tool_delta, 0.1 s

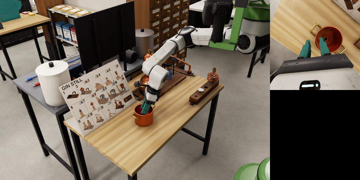R 16 793 984, -36 93 -2, -6 0 100, 32. Base. Camera 921, -2 56 83, 100 4 0

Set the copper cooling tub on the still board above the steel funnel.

R492500521500500500497
